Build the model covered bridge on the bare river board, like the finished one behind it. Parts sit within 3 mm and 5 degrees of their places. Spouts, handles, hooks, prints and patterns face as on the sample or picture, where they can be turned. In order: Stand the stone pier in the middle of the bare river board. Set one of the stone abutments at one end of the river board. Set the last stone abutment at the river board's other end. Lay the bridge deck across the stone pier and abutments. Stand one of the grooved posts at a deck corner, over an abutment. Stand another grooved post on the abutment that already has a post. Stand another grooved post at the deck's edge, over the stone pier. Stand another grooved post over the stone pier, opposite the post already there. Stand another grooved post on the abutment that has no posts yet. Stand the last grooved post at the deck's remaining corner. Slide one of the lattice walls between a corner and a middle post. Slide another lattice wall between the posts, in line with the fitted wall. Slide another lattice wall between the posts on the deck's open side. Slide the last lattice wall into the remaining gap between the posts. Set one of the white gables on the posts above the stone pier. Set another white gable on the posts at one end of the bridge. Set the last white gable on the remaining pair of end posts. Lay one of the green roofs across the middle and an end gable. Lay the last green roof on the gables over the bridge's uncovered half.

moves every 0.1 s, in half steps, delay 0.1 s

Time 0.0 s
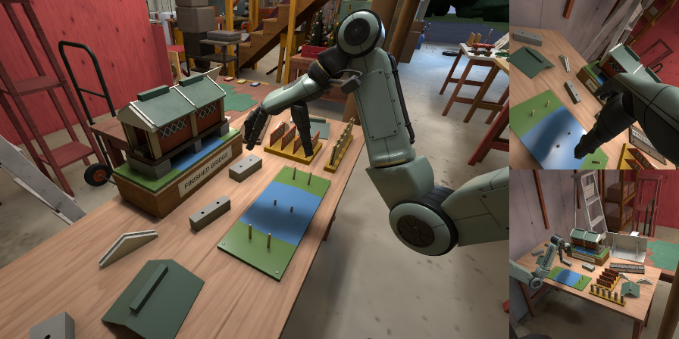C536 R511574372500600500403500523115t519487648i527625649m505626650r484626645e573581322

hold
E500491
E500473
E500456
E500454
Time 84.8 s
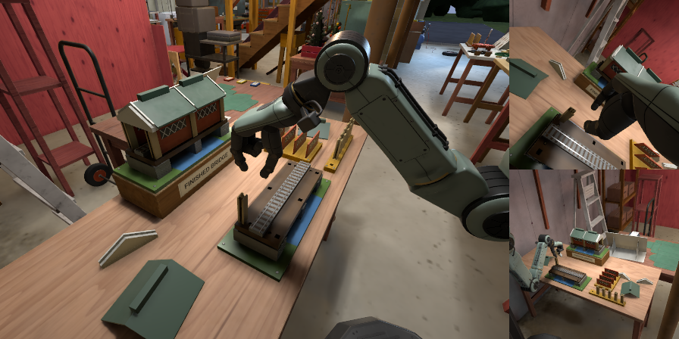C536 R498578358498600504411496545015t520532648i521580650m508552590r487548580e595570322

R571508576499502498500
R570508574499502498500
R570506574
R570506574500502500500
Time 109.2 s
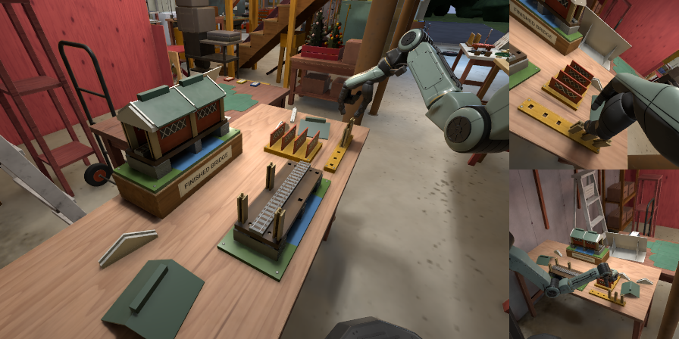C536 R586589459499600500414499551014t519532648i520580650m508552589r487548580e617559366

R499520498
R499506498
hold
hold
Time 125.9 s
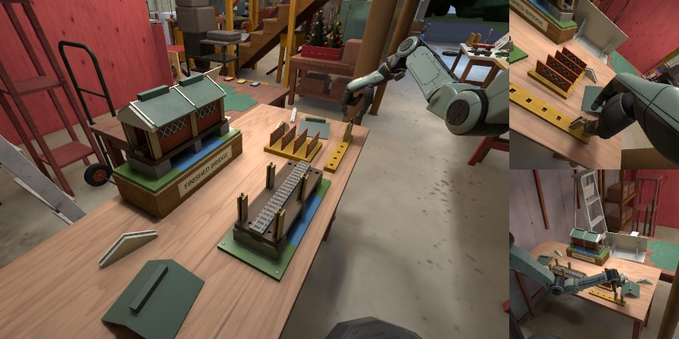C536 R593594470500600500414499552015t519532649i520580650m508553589r487549580e620553375

R499544498t500506500i500495500
R499544498
R500534500t500506500i501495500
R500522500t500505500i501495500
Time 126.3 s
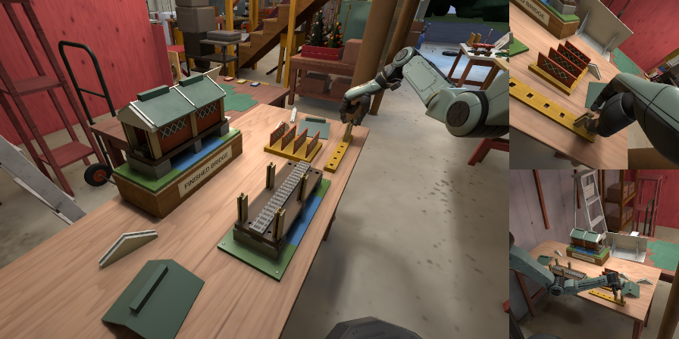C536 R593603470500600500414500551008t520537649i521576650m508553589r487549580e620554374

R500510500500500500500t500505500i501495500
Rt500501500i500497500
Rt501511496i501490496m500500499r500500499
Rt502522492i503479492m500500496r500500496
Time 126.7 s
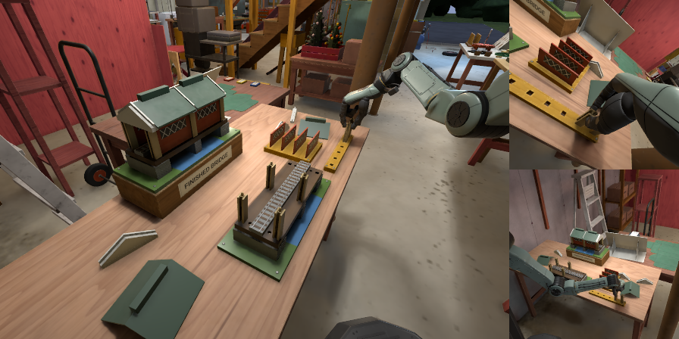C536 R593606470500600499414500551003t520540649i521572651m508553589r487549580e620554374

Rt503531487i505472487
Rm500500496r500500496
Rt504529488i505472488m500500496r500500497
Rm500500496r500500497
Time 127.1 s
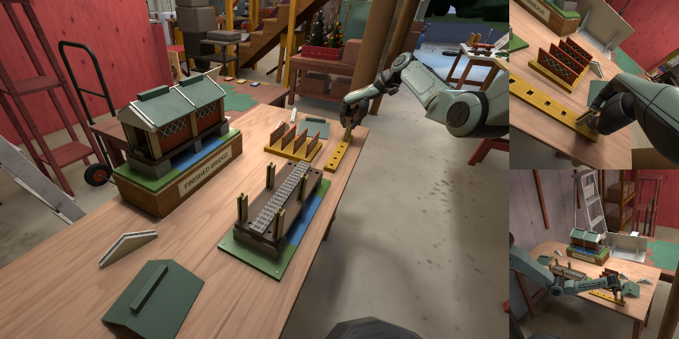C536 R593606470500600500414500552000t519543648i525571650m508553585r487549576e620554374

R500496500m500500496r500500497
R500482500t506529488m500500496r500501497
R499462498
R489442488m500500497r500501497
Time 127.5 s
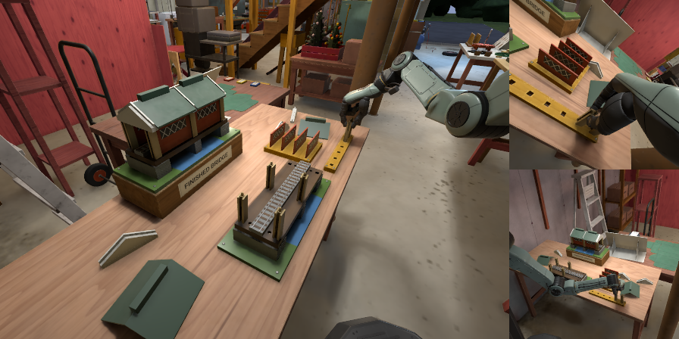C536 R593604470500600500414500552000t518543648i521571650m508553580r487549572e620554374

R472434474
R450450454m500501497r500501497
R431470440
R425482434498502501500
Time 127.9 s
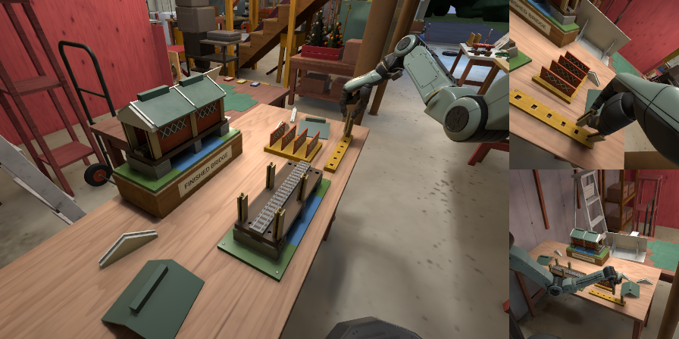C536 R587592465500600500414500552000t518543648i521571650m509553577r487550569e617556370

R425486434
R425486434
R425486434500500500500t507528489r500501500
R425484434500502500500
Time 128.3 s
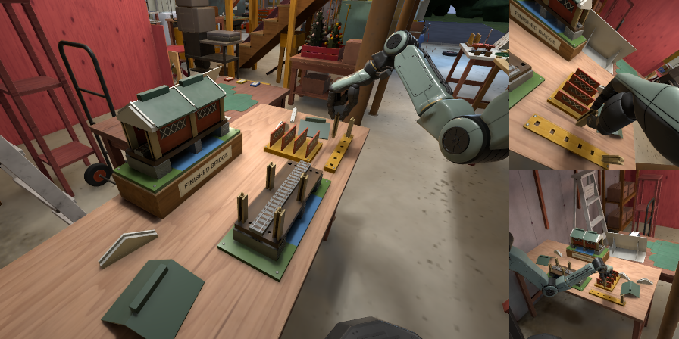C536 R570588450500600500415500553001t518543648i521571650m509554575r487551568e611562359

R425484434
R426484435
R428486434
R428486434498500501500
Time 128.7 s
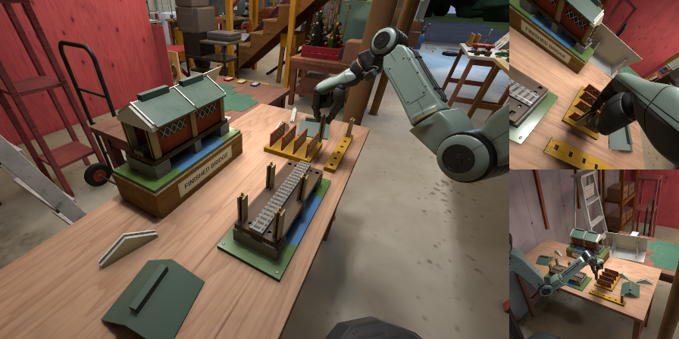C536 R553584435501600500416500554001t519543648i521571650m509554575r487552567e606566350

R425486434498502501500
R425484434
R428486434
R437506443
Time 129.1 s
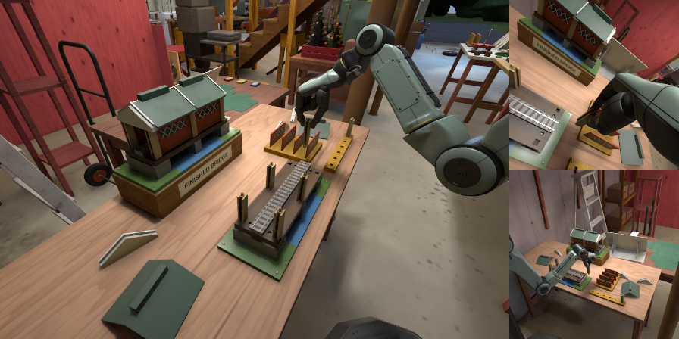C536 R537581420501600500416500554001t519543648i521571650m509554575r487552568e601567344

R451524456501500502500
R473534476
R492532493
R500520500
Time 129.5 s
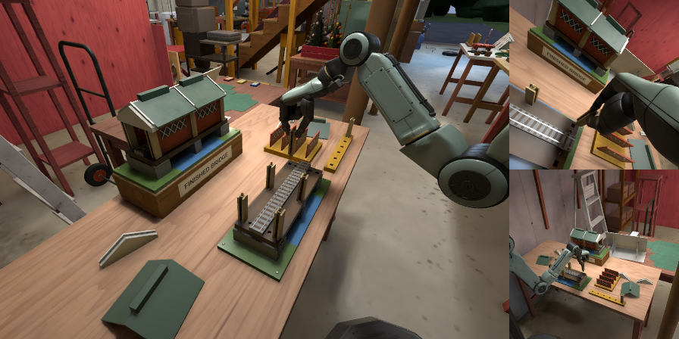C536 R526585410500600501416500555001t519543648i521571650m509554575r487552568e600569338

hold
hold
hold
Rt507529488
hold
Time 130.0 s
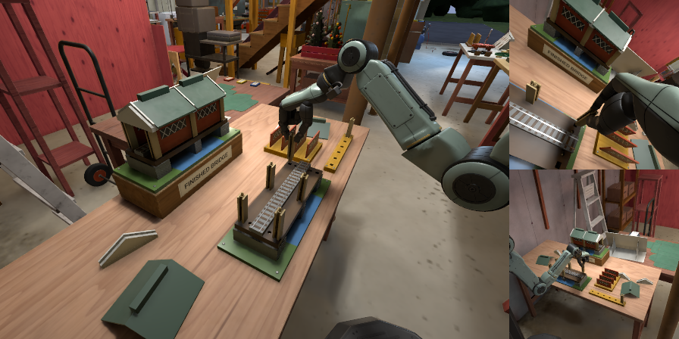C536 R526588410500600500416500554001t519543648i521571650m509554575r487552568e601569337

hold
R502502499499502503500
R504506498500504504500
R504510498
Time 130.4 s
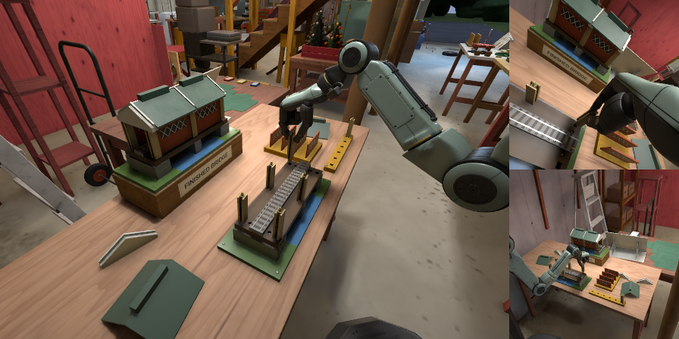C536 R526588410499600500417499555001t520543648i521571650m509554575r487552568e601569336

R504512500499502503500
R503514501
R500514500
hold
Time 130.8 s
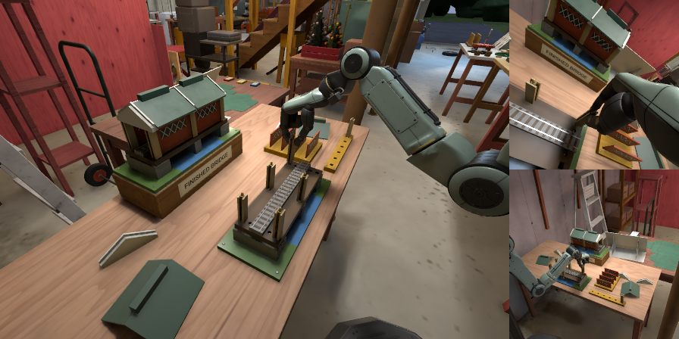C536 R526590410497600500417497556001t520543648i521571650m509554575r487552568e603570335

hold
hold
hold
hold
R500496500
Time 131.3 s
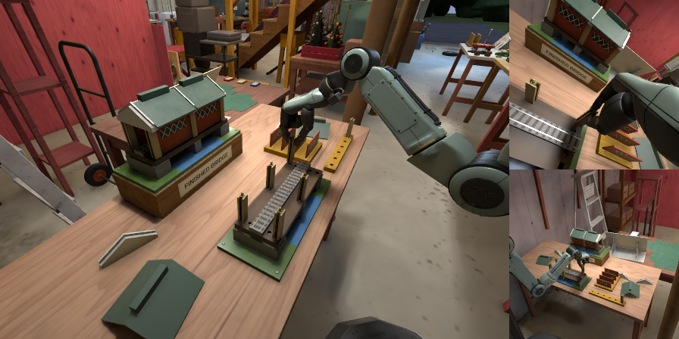C536 R526590410497600500417497556001t520543648i521571650m509554575r487552568e603570335

R500488500
R498486501503496501500
R500492500503494501500
R502498499503494501500
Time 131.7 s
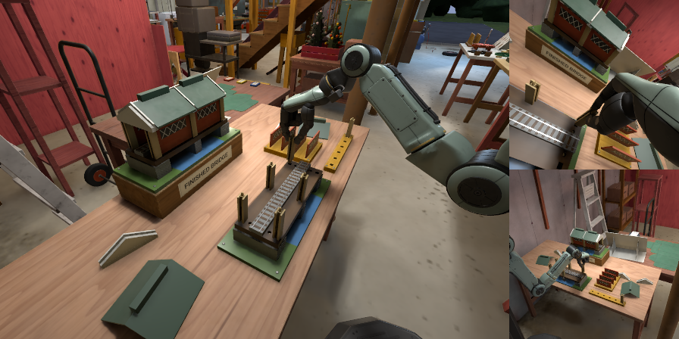C536 R526589410497600501417497555001t520543648i521571650m509554575r487552568e602570335

R500500500503494501500
Rt504528489
R500500500500498500500
hold
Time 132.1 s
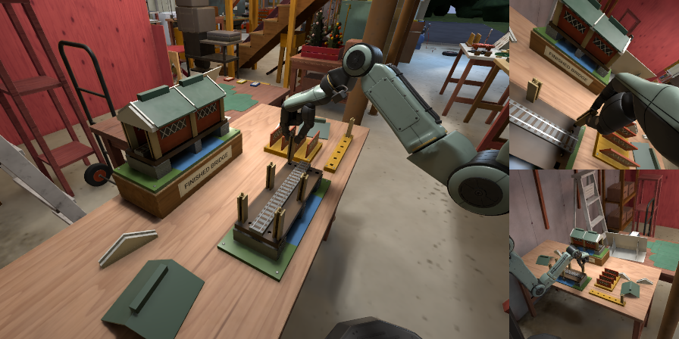C536 R526588410496600502415496552001t520543648i521571650m509554575r487552568e603570335

hold
hold
R500504500499500498500
R500510500
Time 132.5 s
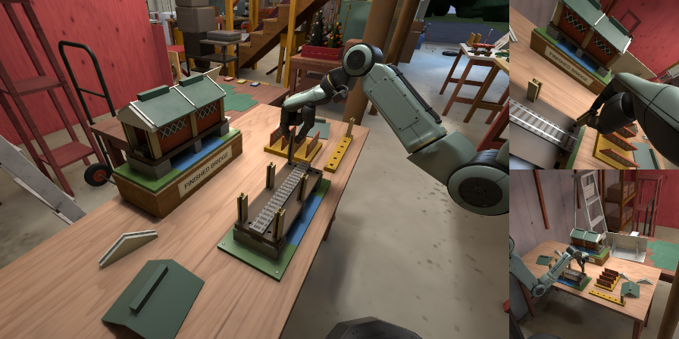C536 R526588410496600502414496552001t520543648i521571650m509554575r487552568e603570335

R500514500
R500514500500498500500
hold
hold
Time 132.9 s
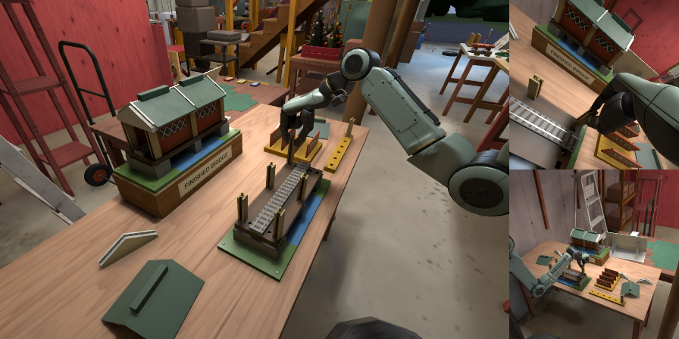C536 R526591410497600502414497551001t520543648i521571650m509554575r487552568e603570335

R500502500
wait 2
R500510500
R500518500
R502522499
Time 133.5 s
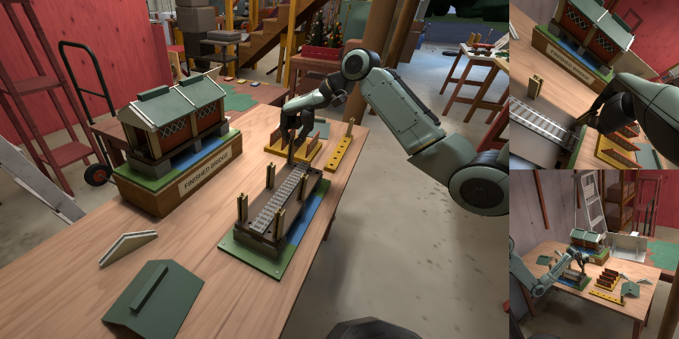C536 R526591410497600502414496551001t520543648i521571650m509554575r487552568e603570335

R502524499
R500520500
hold
hold
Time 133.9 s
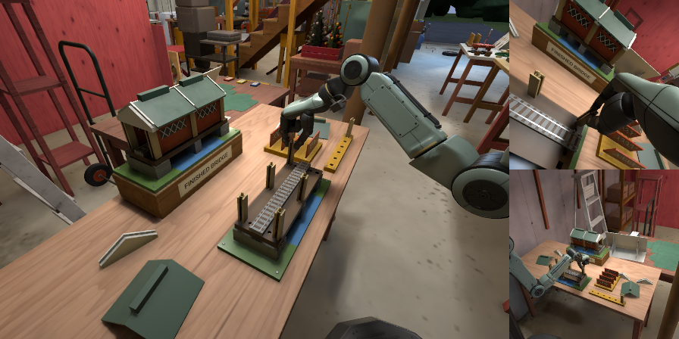C536 R526594410497600502414496551001t520543648i521571650m509554575r487552568e604570334

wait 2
R502506499t502514495i502485495
R502502499t500501500i500499500
R500500500t500499500i500501500
hold
R500500500t500500499
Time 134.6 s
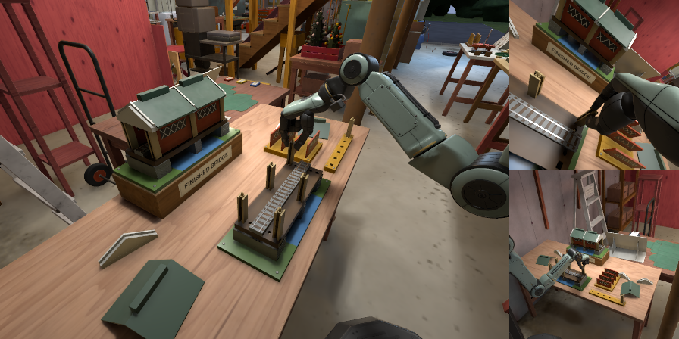C536 R526594410497600502414497551003t520541649i521573650m509554575r487552568e604570334

R500496500t500499500i500501500
R500480500t500495500i499504500m500500501r500500501
R501458502t500491500i499508499m500500502r500498505
R508434507t500493500m500498509r500499506
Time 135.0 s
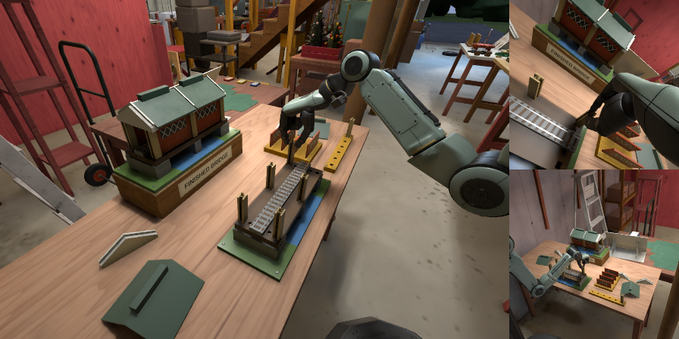C536 R526591410497600502414496551008t520538648i521576650m509554576r487551568e603570334

R518422516i500503500m500499506r500499506
R540448540m499499509r500499506
R564482563m499500506r500499505
R574500574m499500506r500499504
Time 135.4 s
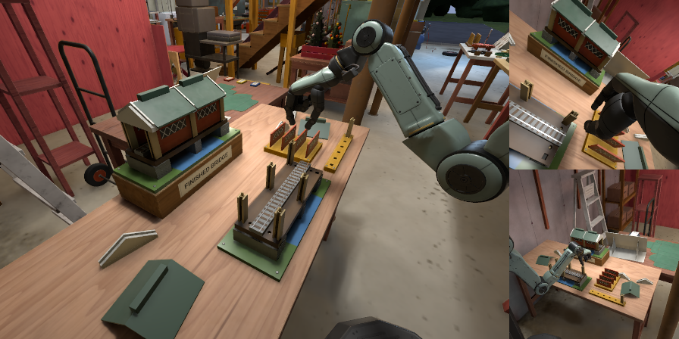C536 R533578416497600502414496551015t519532648i521581650m508552585r487549576e601568341

R577506574499502498500
R576508573r500499502
R574506574499500498500
R574508574
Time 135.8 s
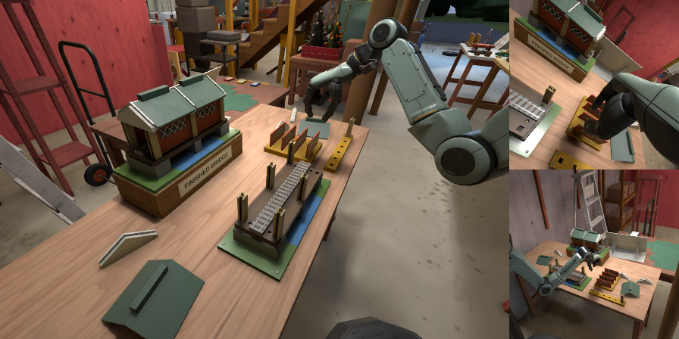C536 R550579433497600501414497551015t519532648i521581650m508552589r487548580e605566350

R574508574
R576506573501500497500
R575506571
R573508572
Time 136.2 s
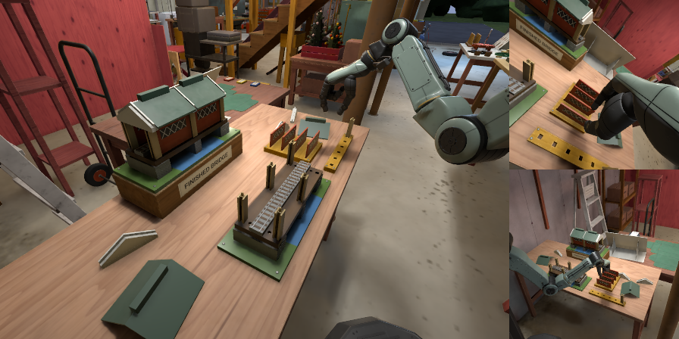C536 R567581449498600500414498551015t519532648i521580650m508552589r487548580e609562360

R573508572
R574506574501502497500
R574506574
R573506572
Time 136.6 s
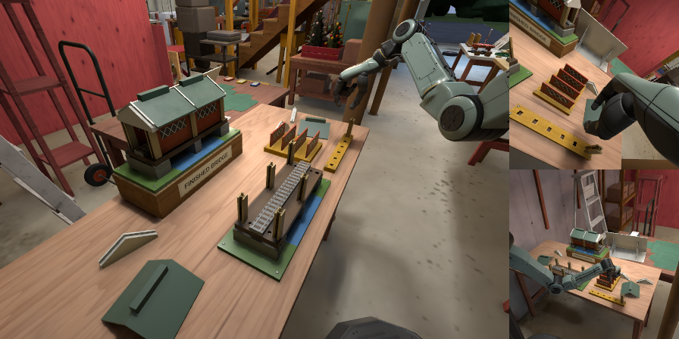C536 R583583466499600500414499551015t519532648i521580650m508552589r487548580e615555372

R571510568
R557528555
R542544539
R520546521501500497500
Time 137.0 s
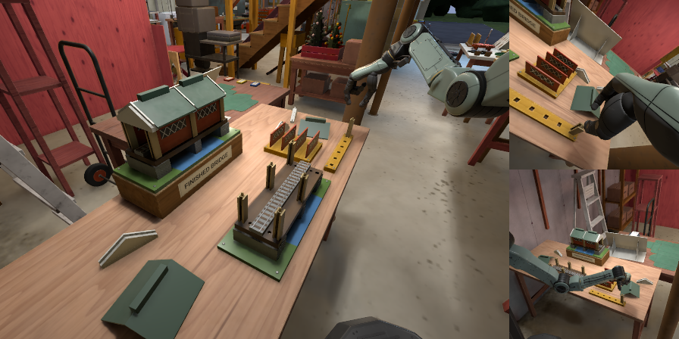C536 R598587479499600500414499552015t519532648i521580650m508552589r487548580e622546383

R504538507
R497522499
hold
hold
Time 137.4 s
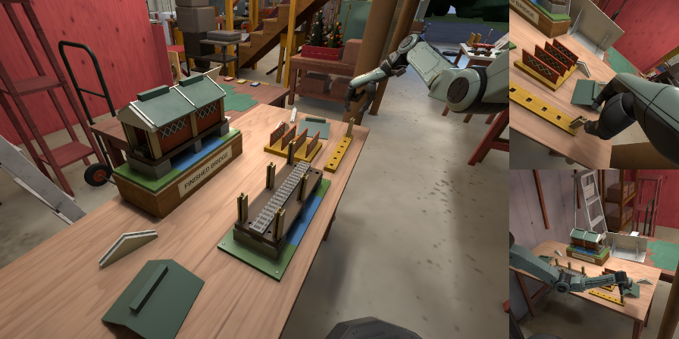C536 R600594481500600500414500551015t519532648i521580650m508552589r487548580e623544385

hold
R499518498
R496536497t500501500i500499500
R497544499t500504500i500496500
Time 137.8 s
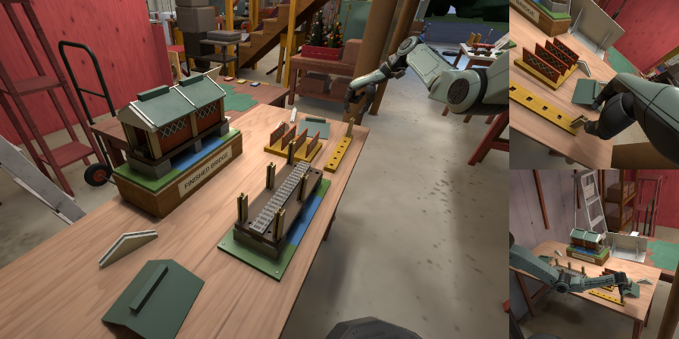C536 R600596481500600500414500551015t519532648i521580650m508552589r487548580e623545384

R500542500
R502534499t500504500i500495500
R500522500t500503500i500495500
Rt500503500i500495500
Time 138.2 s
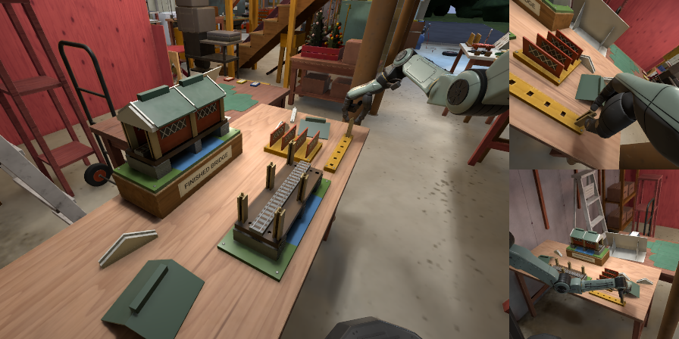C536 R599605481500600500414500551008t520536648i521576650m508552589r487548580e623545384

Rt500503500i501495500
R500500500t500503500i501495500
Rt500504500i501495500
Rt500509498i501490497m500500499r500501498
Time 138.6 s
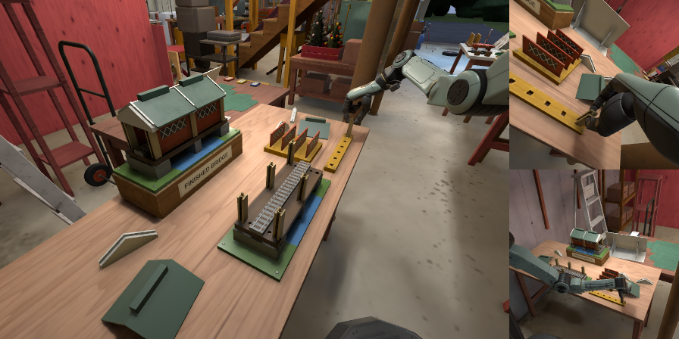C536 R599606481500600500414500551004t520539649i522571651m507552589r487548580e623545384

Rt502520493i503480492m501500496r500500496
Rt503529488i505472486
Ri505473487m500500496r500500496
R500496500t504530488i505471487m500500496r500500497
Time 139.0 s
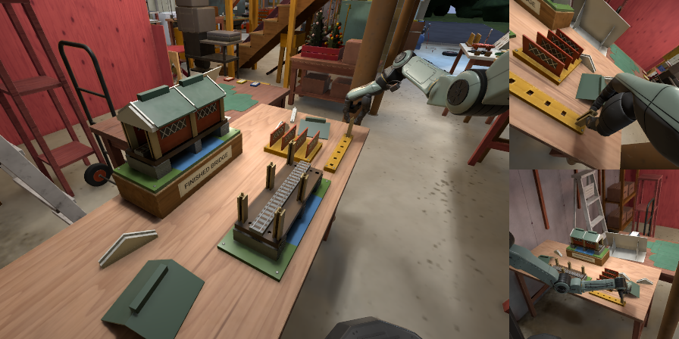C536 R599606481500600500414500551001t519541648i522569650m508552586r487548576e623545384

R500478500t504529489m500500496r500500497
R498458496t505528489m500500496r500500497
R490442481
R475436461t507529489m500500496r500501497
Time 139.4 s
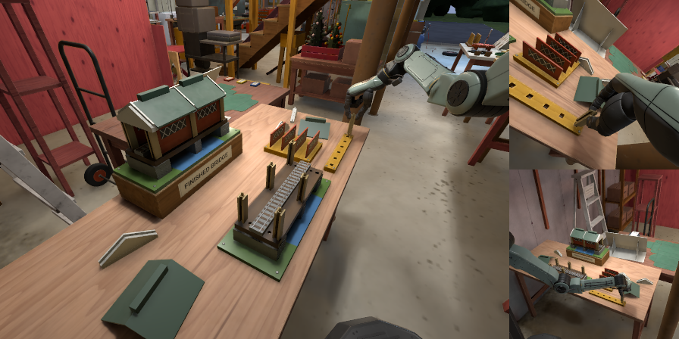C536 R599600480500600500414500552000t518541648i524569650m508553581r487548572e623546384

R460452440498502501500
R449474423m500501497r500501497
R443484412
R442486411
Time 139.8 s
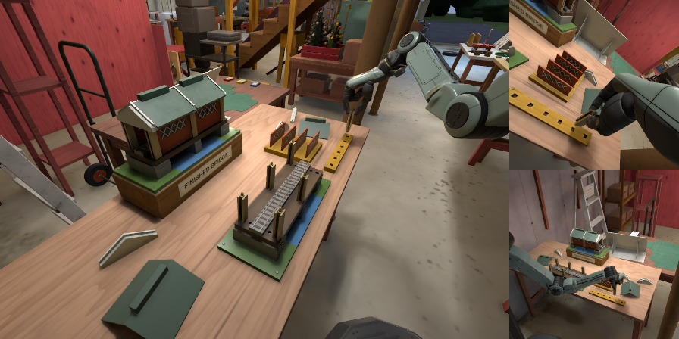C536 R590590466500600501415500552001t518541648i524569650m508553577r487550569e619554373

R440486410498500501500t507529489m500501499r500502499
R440486410
R442486409498502501500
R442486409
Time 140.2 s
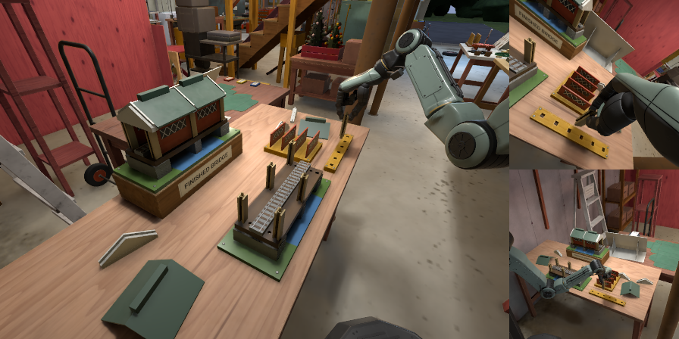C536 R577587446500600501415499553001t518541648i524569650m508554576r487551568e614563358

R442486409t508529489
R440486410
R441488412498500501500
R442486411
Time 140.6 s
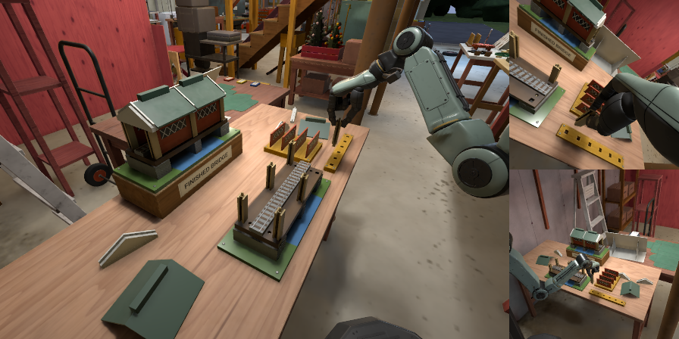C536 R563583426500600501416499554001t519541648i524569650m508554576r487552568e611569343

R442486411498500501500
R442486411498502501500
R447500419
R455518433
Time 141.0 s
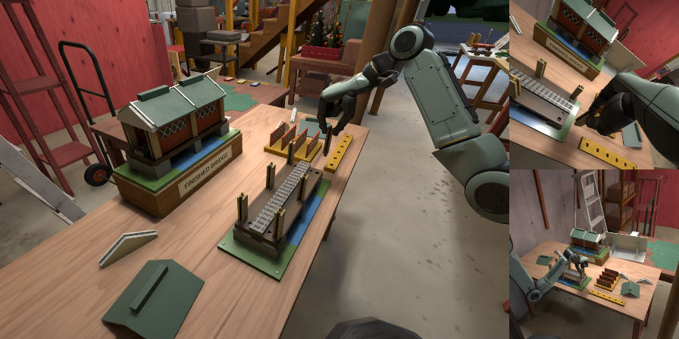C536 R550580406500600501416499555001t520541648i524569650m508554576r487552568e610572331

R473532458
R489536483t508529488
R499526498
hold
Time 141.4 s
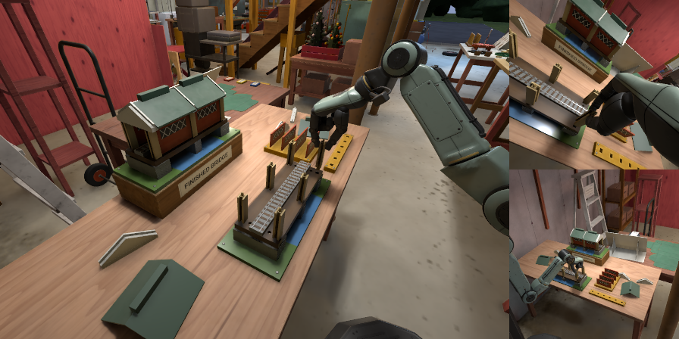C536 R545587398500600500416500555001t521541648i524569650m508554576r487552568e613573323

hold
hold
hold
R500500500503500501500
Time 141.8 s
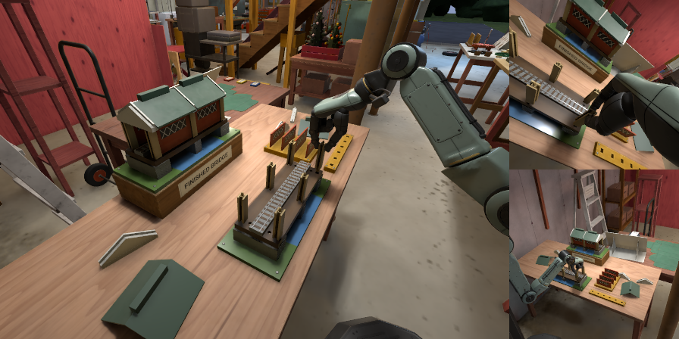C536 R545588398499600500416499555001t522541648i524570650m508554576r487552568e613573322

R503502501505502502500
R503504501
R502504499504500503500
R502508499503500501500
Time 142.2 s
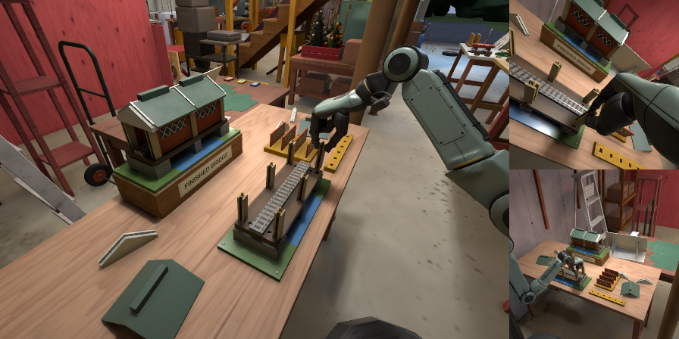C536 R546588398498600503417497555001t522541648i524570650m508554576r487552568e614573321

R503510501502502499500
R500512500
R500512500
hold
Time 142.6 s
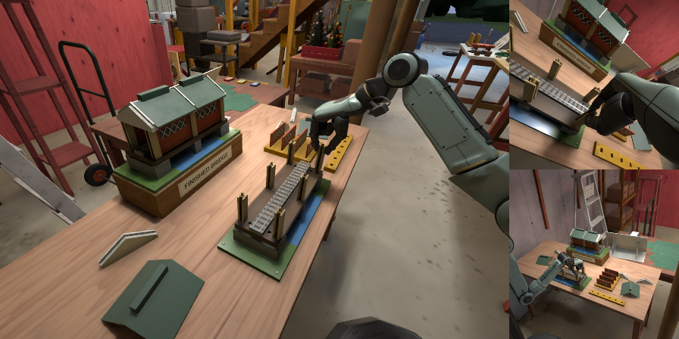C536 R546590398499600504417496556001t522541648i524570650m508554576r487552568e615573319

R500502500
hold
R500502500
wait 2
R500510500
R500518500
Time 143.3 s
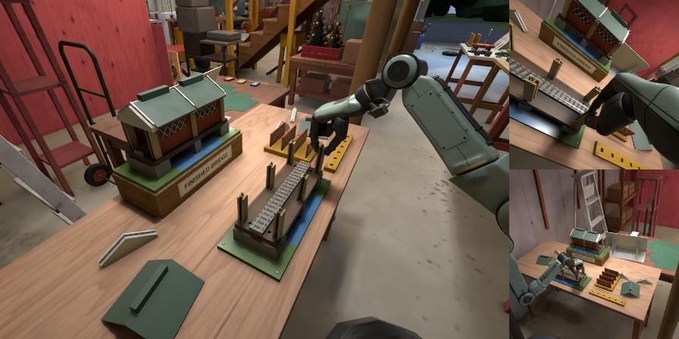C536 R546591398499600504417496556001t522541648i524570650m508554576r487552568e615573319

R500520500
R500522500
hold
hold
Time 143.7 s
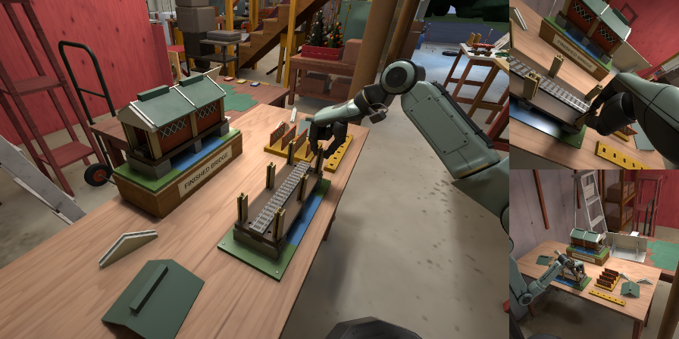C536 R546594399498600505417496556001t522542648i524570650m508554576r487552568e616573317

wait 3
R500506500t502515495i501485494
R500502500t500499500i500499500
R500500500i500501500
hold
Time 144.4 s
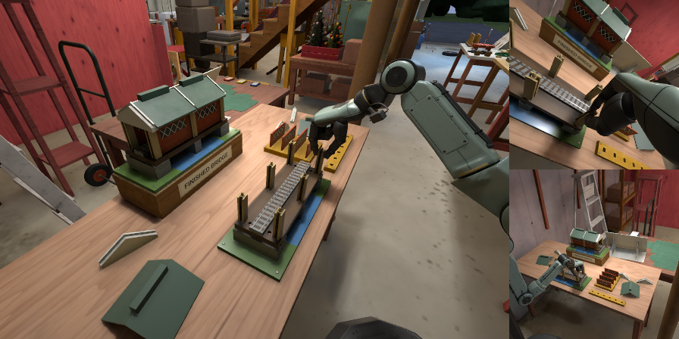C536 R546594398498600504417496556003t522540648i523571651m508554576r487552568e616574317

R500500500t501500500
R500498500t500499500i500500499
Rt500495500i500504500m500500501r500500501
Rt499491500i498509499m500499506r500498505
Rt498494500m500500507r500499506
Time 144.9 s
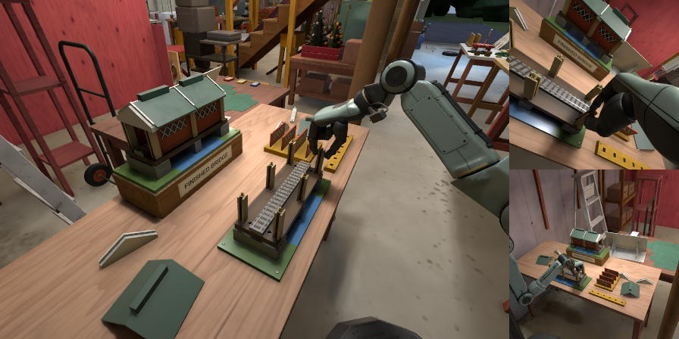C536 R546593398499600504417497556008t522537648i523574650m508554576r487551568e616574317

Ri497504500m500500507r500499506
R500496500t499500500i499500500m500500507r500499506
R500480500m500500503r500498505
R500464500i500499500m500500503r500499504
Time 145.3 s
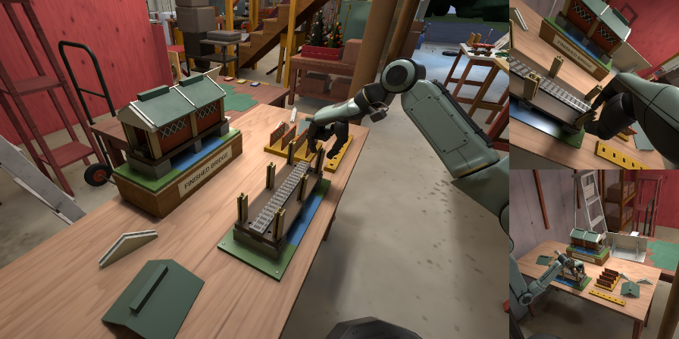C536 R546592398499600504417496556016t520532648i521580650m508553586r487549576e616573318

R500460500m500500502
R500464500
R500480500
R500494500m500499501
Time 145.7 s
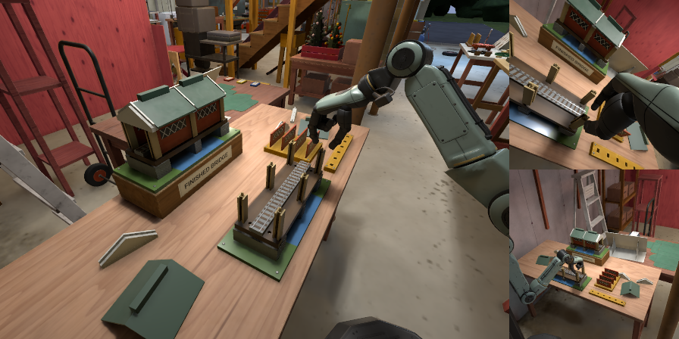C536 R546584399498600505417496556015t520532648i521580650m508553588r487549579e614573321

Rm500499501
Rm500499501
hold
Rt499496501i500507501m499500505
Rt499482503i501518503m499502523
Rt500470502i505533502m498526549
Rt500462498i506535498m497564553
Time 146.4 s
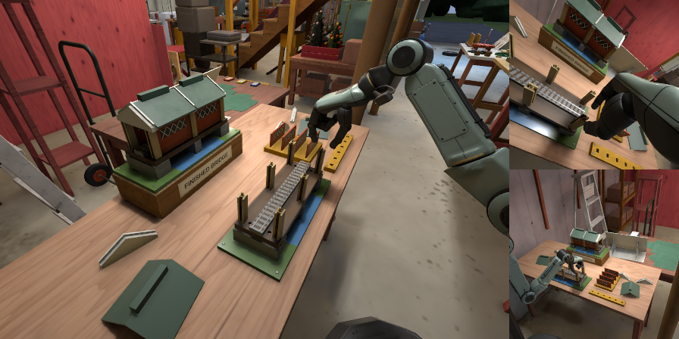C536 R546584398499600504417496556023t519527650i521587652m508552597r487549579e614573322

Rt500471496i509526496m501562535
Ri506513497m502542511
Rm503521501
Rm501511500
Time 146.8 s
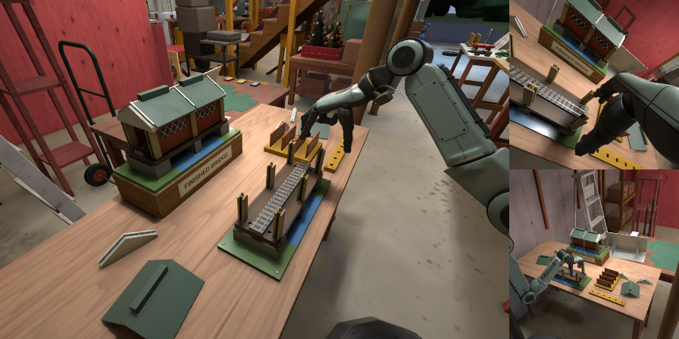C536 R546584398499600504417496556110t519489648i529621650m507615650r487549579e614573322

hold
hold
hold
R498500505t500507502i500496501m500498500
R496500514t500510502i500492501m500495500
